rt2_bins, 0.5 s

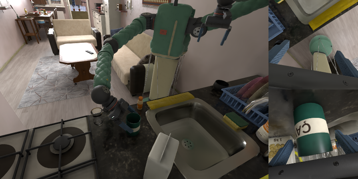R 1020 53 986, -14 75 -64, -98 -17 0, 100. L 564 309 1316, 0 0 -100, 0 -100 0, 110. Camera 1418 204 1486, -76 -30 -58, -40 92 5

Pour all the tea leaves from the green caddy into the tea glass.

0 127 133 121 128 127 128 107 128 128 128 128 128 128 0
